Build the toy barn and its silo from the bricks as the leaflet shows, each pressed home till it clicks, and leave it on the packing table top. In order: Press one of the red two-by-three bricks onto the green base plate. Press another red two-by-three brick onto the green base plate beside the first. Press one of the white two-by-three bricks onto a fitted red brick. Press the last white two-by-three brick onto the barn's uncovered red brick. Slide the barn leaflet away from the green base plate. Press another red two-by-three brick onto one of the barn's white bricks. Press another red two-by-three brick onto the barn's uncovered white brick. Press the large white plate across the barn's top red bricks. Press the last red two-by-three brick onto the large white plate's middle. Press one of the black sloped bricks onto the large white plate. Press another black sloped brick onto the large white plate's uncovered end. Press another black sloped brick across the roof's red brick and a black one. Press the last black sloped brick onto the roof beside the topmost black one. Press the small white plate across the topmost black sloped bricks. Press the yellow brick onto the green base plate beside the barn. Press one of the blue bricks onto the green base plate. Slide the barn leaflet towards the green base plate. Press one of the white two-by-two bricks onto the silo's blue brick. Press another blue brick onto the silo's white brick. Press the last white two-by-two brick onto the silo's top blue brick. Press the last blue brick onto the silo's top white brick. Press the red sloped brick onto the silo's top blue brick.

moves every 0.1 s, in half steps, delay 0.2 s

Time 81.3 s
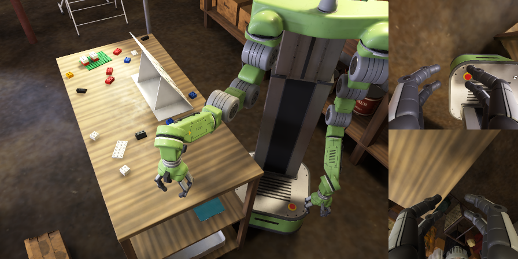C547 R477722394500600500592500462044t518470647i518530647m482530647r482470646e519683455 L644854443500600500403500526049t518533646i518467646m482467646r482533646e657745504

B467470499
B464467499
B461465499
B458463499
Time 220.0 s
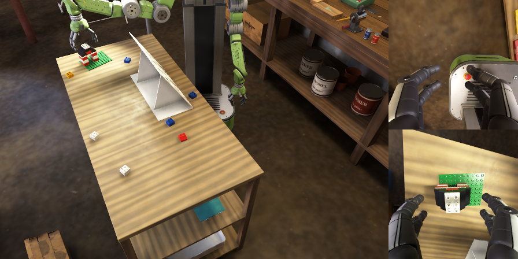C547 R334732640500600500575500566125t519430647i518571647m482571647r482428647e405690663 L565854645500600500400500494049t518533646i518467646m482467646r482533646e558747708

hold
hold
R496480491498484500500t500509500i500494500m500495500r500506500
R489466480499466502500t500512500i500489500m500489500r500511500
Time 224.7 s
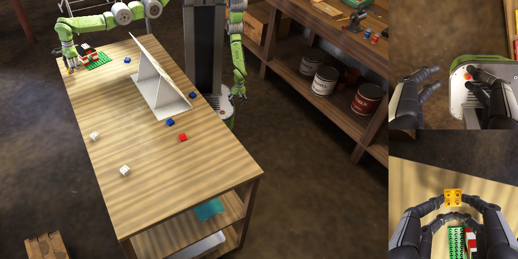C547 R324752607489599496443497582025t519480646i518520646m482506641r482496641e401696647 L565854645500600500400500494049t518533646i518467646m482467646r482533646e558746707

R584498506501574496500
R575498527501574498500
R563496548501574498500
R555496567501574498500
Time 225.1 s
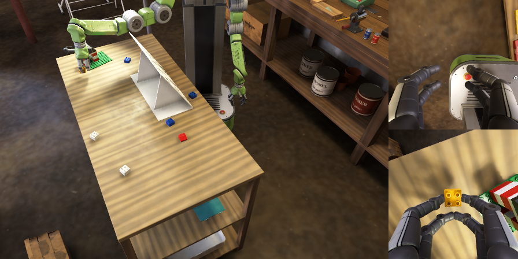C547 R343752607490600502495498600025t519480646i518520646m482506641r482496641e413705649 L565854645500600500400500494049t518533646i518467646m482467646r482533646e558746707

R548498585504574499500
R540498595504572499500
R533502593504568501500
R528508580504558501500e532504538 Le500502500
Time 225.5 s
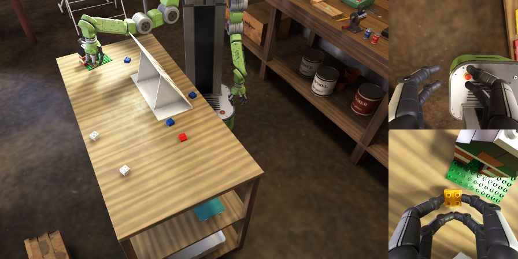C547 R354751622492599507548497588024t519480646i518520646m482506641r482496641e423711658 L565854645500600500400500494049t518533646i518467646m482467646r482533646e558746707

R516522550502534500500e522502523
R507530519502512500500e509506510
R501522504e502506501
Re500502500
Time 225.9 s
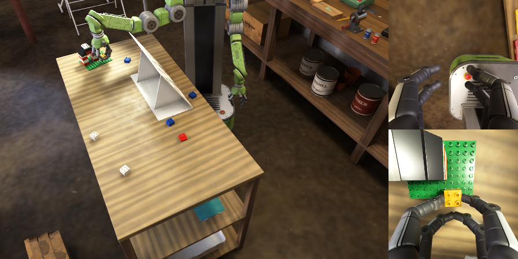C547 R359755636495599510575497567024t519480646i518520646m482506641r482496641e428713664 L565854645500600500400500494049t518533646i518467646m482467646r482533646e558747708

hold
hold
R502500501
R502502501
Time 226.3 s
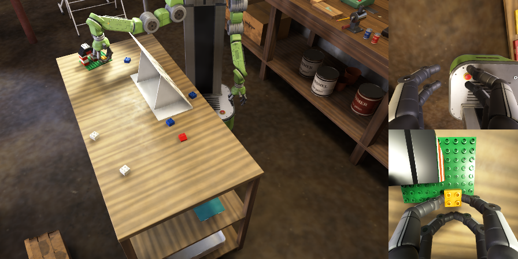C547 R358757636495599511575497567024t519480646i518520646m482506641r482496641e428713664 L565854645500600500400500494049t518533646i518467646m482467646r482533646e558747708

R502504501
R500506502
R500508502
R502512501
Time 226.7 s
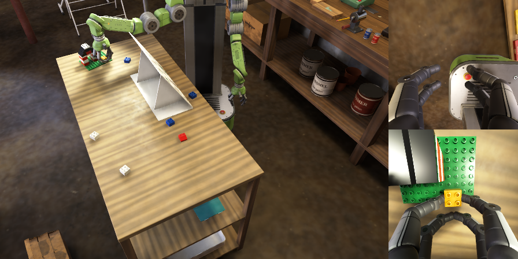C547 R359758636495599511575497567024t519480646i518520646m482506641r482496641e428714664 L565854645500600500400500494049t518533646i518467646m482467646r482533646e558747708

R502520501
R502530501
R502526501
hold
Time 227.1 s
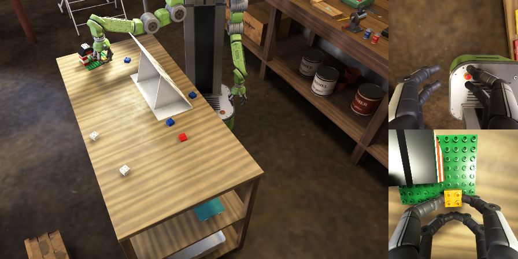C547 R358759636493599511575498567024t519480646i518521646m482506641r482496641e428716664 L565854645500600500400500494049t518533646i518467646m482467646r482533646e558747708

R502514501
R502504501
R502504501
R503504503
